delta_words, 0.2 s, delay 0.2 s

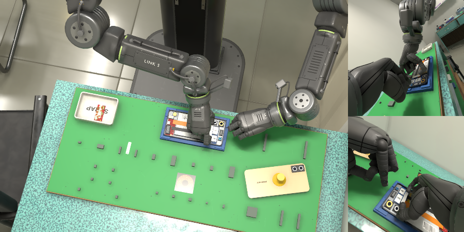R 56 1431 456, 27 96 -5, -18 0 -98, 18, tips 14 18 91, 14 60 92, 6 37 57, -8 35 50, -18 34 45. L 113 1398 458, -51 86 -5, 82 50 26, 0, tips 17 -37 67, 14 -40 104, 5 -36 63, -8 -34 55, -19 -33 50. Base. Camera 1462, -3 94 33, 100 3 0

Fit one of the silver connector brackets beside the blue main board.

R right 0 open 3t500499500i500501500m500499502r500500501l500500501 Lt500500500i500500500m500500500r500500500l500500501 B500500500
